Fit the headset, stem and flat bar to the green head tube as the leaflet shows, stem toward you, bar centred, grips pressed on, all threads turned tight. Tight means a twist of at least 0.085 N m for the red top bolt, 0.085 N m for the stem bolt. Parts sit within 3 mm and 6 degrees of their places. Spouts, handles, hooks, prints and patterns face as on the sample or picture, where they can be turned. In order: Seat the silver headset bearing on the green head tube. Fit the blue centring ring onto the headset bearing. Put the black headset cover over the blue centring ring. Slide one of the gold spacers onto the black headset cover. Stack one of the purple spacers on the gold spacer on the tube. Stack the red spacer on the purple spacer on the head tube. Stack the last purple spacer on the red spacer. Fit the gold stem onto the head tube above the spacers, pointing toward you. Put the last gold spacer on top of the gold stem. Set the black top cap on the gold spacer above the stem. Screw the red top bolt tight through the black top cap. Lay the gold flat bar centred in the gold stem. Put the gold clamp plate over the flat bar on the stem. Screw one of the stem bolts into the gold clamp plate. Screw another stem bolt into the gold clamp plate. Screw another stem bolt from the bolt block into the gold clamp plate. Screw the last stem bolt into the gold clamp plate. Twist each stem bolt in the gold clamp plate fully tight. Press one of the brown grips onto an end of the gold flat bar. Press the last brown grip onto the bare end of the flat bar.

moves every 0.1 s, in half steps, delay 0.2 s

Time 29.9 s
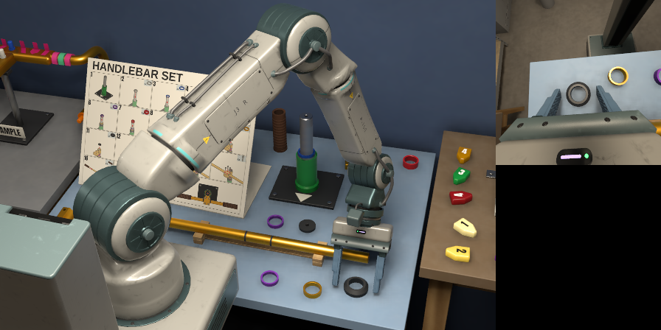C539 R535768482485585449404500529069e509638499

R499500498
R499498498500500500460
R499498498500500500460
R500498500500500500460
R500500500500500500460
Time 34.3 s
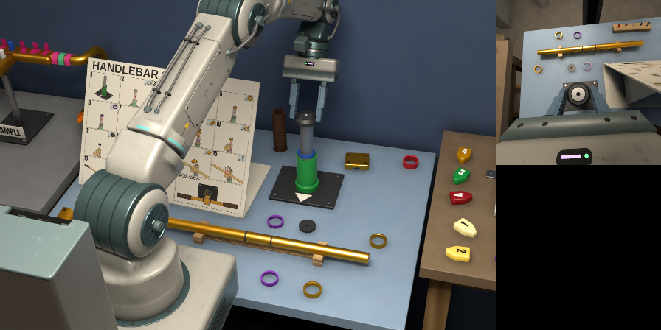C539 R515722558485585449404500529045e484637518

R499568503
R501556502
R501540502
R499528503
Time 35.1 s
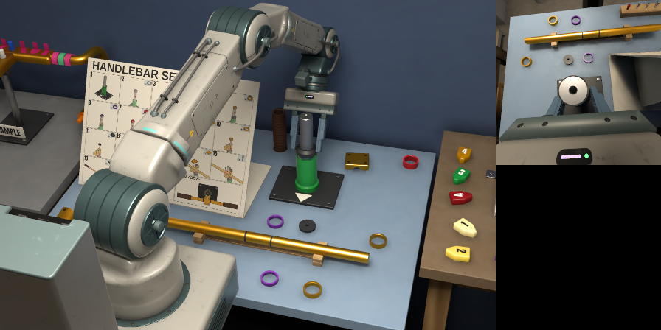C539 R515741558485584449404500529045e486648521

hold
hold
R500498500
hold
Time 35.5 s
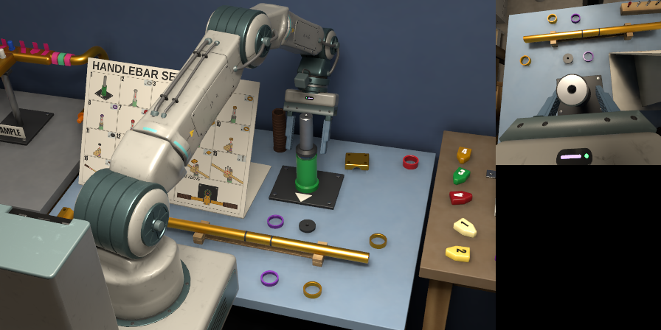C539 R515742558485585449404500529066e486648521

hold
hold
R500482500
R500460500
R500432500
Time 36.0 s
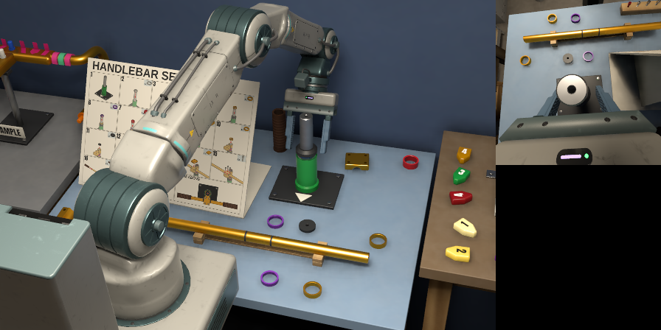C539 R515742558485585449404500529066e486648521

R499416498
R499412498
R499422496
R500446481498502501500
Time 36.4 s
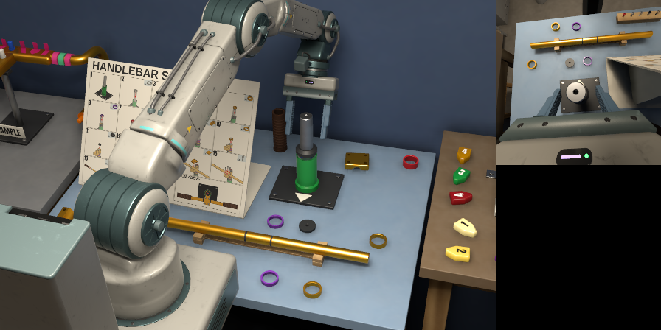C539 R515730558485585450404500529066e485640519

R499474458498504501497
R499504429500506500500
R498524406500508500500
R496538394500510500500
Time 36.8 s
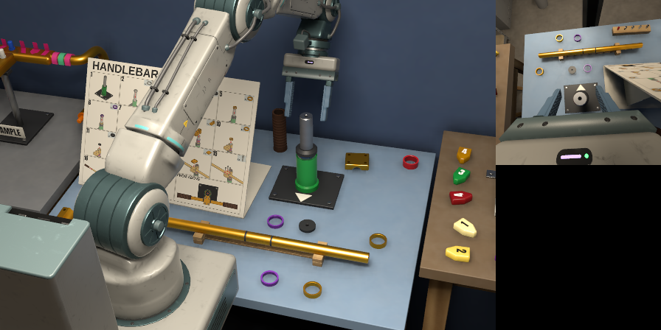C539 R515718554484585449405500530064e484631515

R497546389500512500500
R496552387500512500500
R498554389500510500496
R498554393500510500500
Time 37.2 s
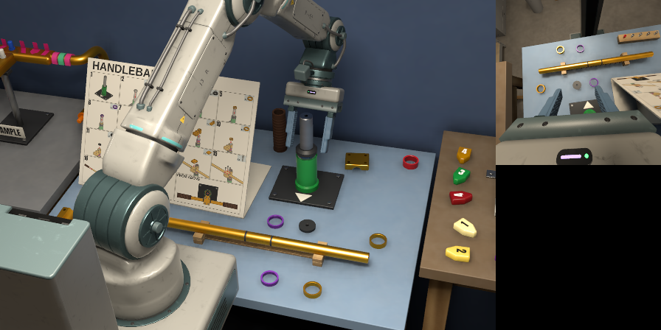C539 R514726531481585451407500537063e485618505

R497554396500510500500
R496554400500510500500
R497554404500510500500
R499554410500508500500
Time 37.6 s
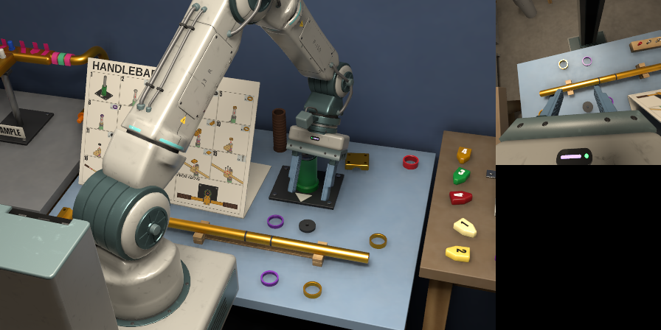C539 R514736511477585452410500543059e488616501

R499552416500508500497
R498552425500506500500
R497554434500506500500
R498552450
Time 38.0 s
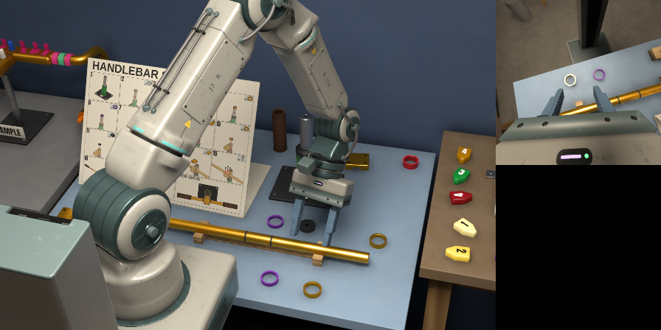C539 R513749490474585454413500550056e496620497

R500544468500504500500
R501526485
hold
hold
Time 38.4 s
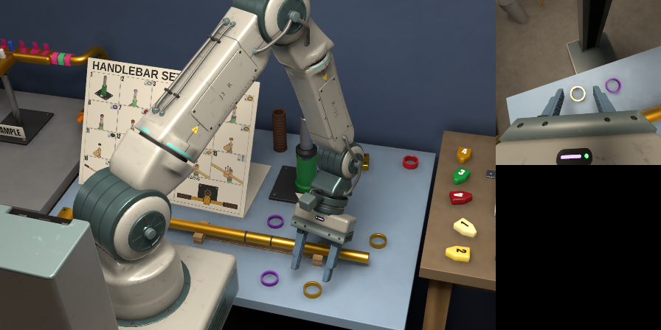C539 R513759481472585455415500552056e502626497

hold
R501512502
R501524502
R500536500
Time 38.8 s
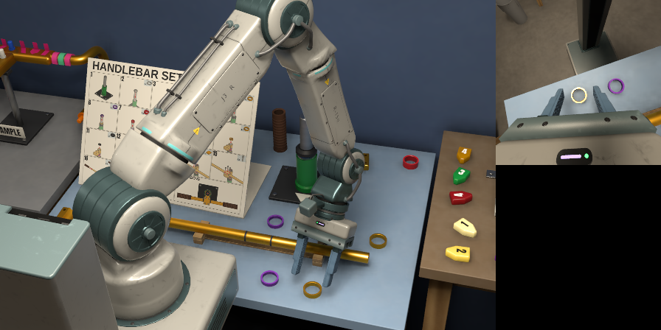C539 R513759480472585455415500552056e502626497

R500538500
R500532500
R500522500
R500510500
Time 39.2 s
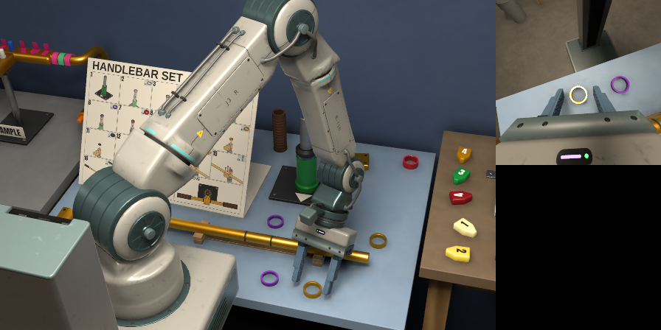C539 R513766480472585455415500552056e505632500

hold
hold
R500502500
R500498500500500500460
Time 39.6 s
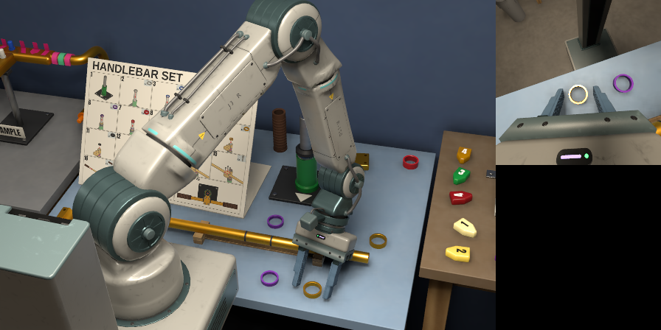C539 R513768481472585455415500552056e505633500

R500498500500500500460
R499498498499500498461
hold
hold
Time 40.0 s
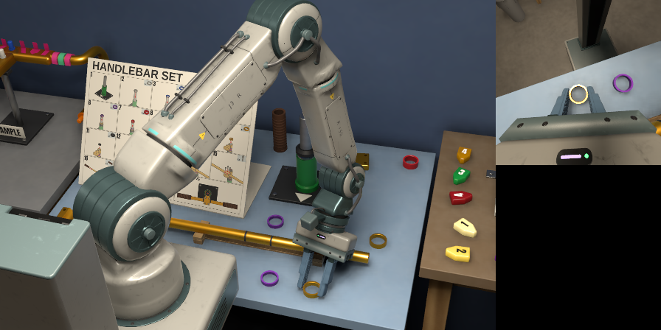C539 R513768481472585455415499552034e505633500

hold
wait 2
R499480511
R500458525
R501436548
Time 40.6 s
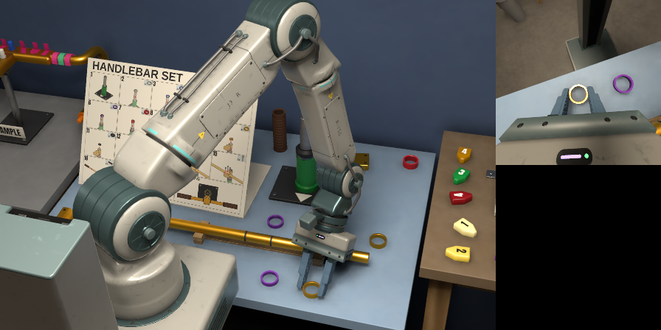C539 R513768480473585455415500552034e505633500

R502424569
R501418586
R500418595
R501422599
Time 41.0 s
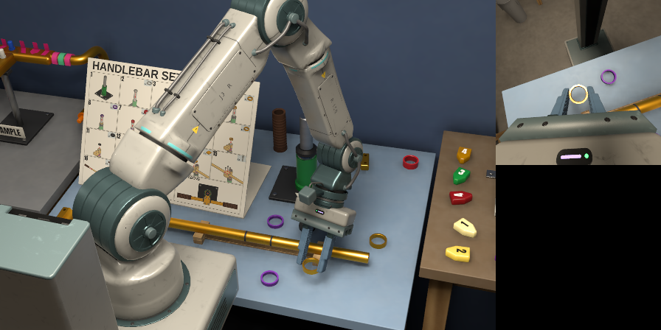C539 R514756489473585455415500552034e499624500

R504424600
R502426601
R500426601
R501430599
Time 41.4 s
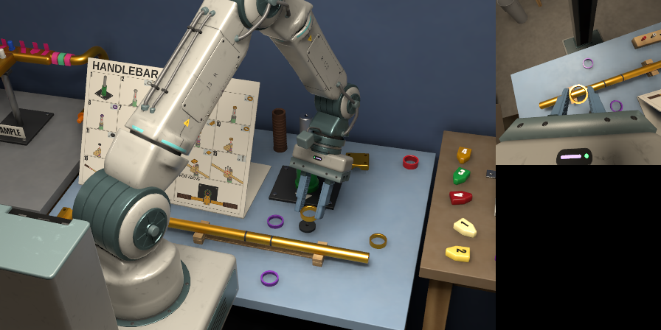C539 R514737512473585455415500552034e489618501

R503432598
R503436596
R501438597
R500444595
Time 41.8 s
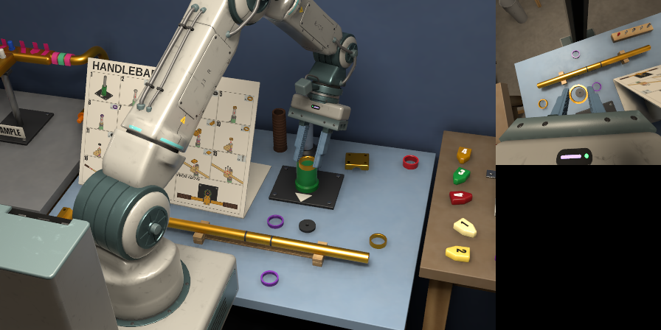C539 R514723533473585455415500552034e486619505

R501452590
R503470577
R503490560
R501512535
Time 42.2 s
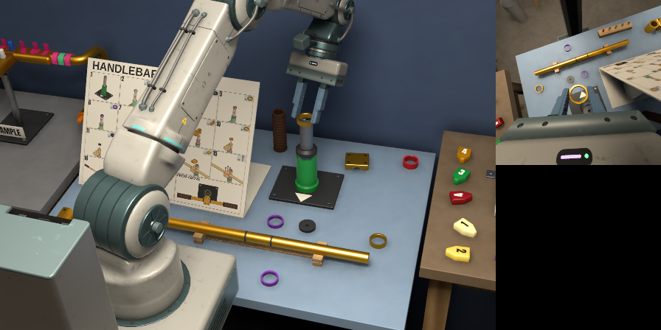C539 R514711552473585455415500552034e485628512

R501524515
R501518502
R501508497
hold
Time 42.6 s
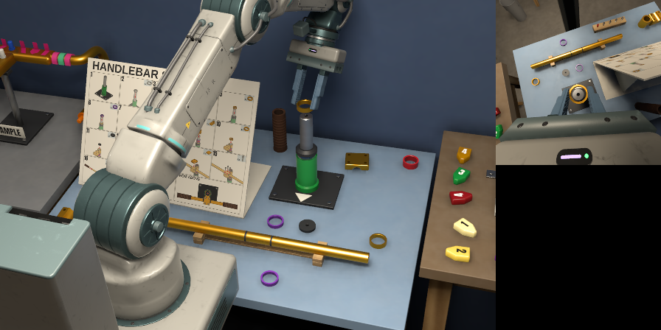C539 R515713559473585455415500552034e486633515

hold
R500500500
hold
R500506500
R503518501
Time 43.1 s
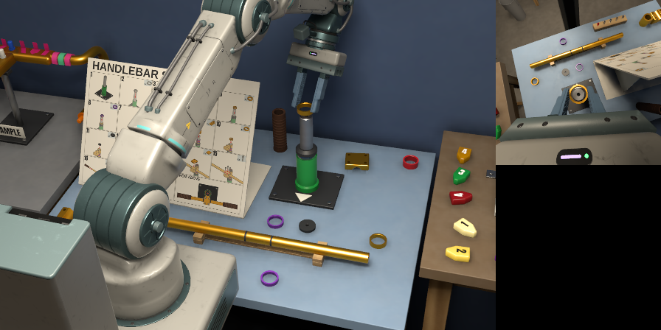C539 R515714558473585455415500552034e486633515

R503532501
R500540500
R500552500
R500566500
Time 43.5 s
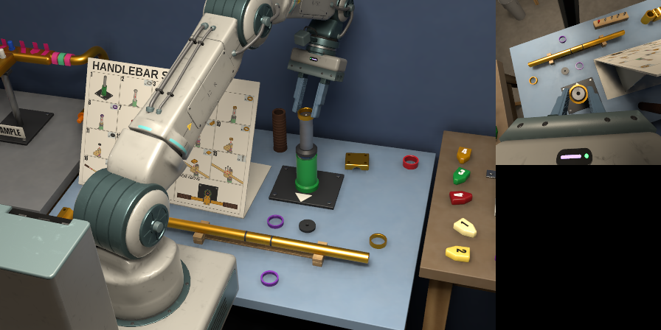C539 R515720559473585455415500552034e487636516

R500570500
R501566502
R501552502
R501534502
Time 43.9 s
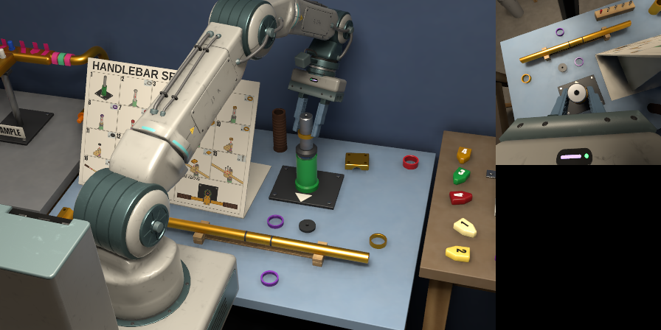C539 R515733558472585455415500552034e489644518

R501518502
hold
hold
R501504502500500500520
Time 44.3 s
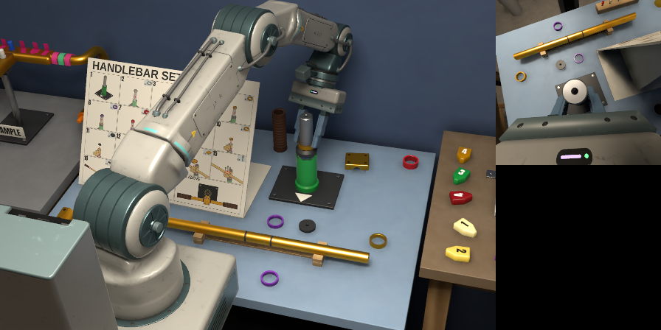C539 R515737558473585455415500552034e489647519

hold
hold
hold
hold
